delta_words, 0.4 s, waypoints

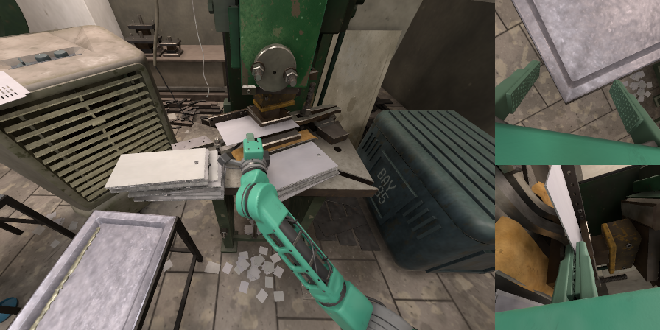R 7 350 457, -6 0 100, 0 -100 0, 1. L -400 521 -146, -25 94 23, 68 0 73, 104. Base. Head -47 47. Camera 1229, 0 73 68, 100 0 0

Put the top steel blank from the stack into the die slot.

R left 2 down 2 away 8 cw 1 open 10 L right 0 tipnear 1 B500500500 E501500
